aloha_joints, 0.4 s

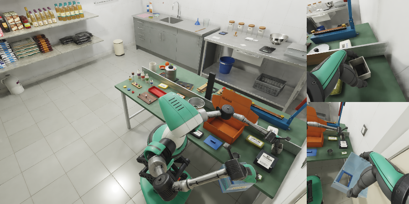R joints 141 42 -86 69 129 -91 3, 510 -144 1248, -20 20 -96, 71 70 0, 96, tips 15 -21 118, 21 113 121, 4 110 124, -13 110 120, -28 105 102. L joints 109 52 -105 63 54 -75 123, 690 516 885, 42 4 -90, 9 -100 0, 82, tips 15 2 124, 24 -95 125, 6 -96 125, -10 -40 66, -21 -39 59. Torso joints 168. Base. Camera 481 -731 2076, -49 60 -63, 79 61 -3
[1.911, 0.907, -1.838, 1.106, 0.946, -1.309, 2.143, 0.85, 0.015, 0.002, 0.124, 0.024, -0.095, 0.125, 0.006, -0.096, 0.125, -0.010, -0.040, 0.066, -0.021, -0.039, 0.059, 2.469, 0.725, -1.505, 1.209, 2.245, -1.586, 0.049, 1.00, 0.015, -0.021, 0.118, 0.021, 0.113, 0.121, 0.004, 0.110, 0.124, -0.013, 0.110, 0.120, -0.028, 0.105, 0.102, 0.168, 0.000, 0.000, 0.000]

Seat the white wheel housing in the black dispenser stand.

[1.911, 0.908, -1.838, 1.109, 0.945, -1.310, 2.144, 0.63, 0.015, -0.011, 0.124, 0.024, -0.081, 0.125, 0.006, -0.083, 0.125, -0.010, -0.041, 0.066, -0.021, -0.039, 0.059, 2.469, 0.724, -1.504, 1.206, 2.246, -1.587, 0.049, 1.00, 0.012, -0.006, 0.123, 0.021, 0.101, 0.125, 0.004, 0.101, 0.126, -0.012, 0.103, 0.122, -0.028, 0.104, 0.103, 0.168, 0.000, 0.000, 0.000]
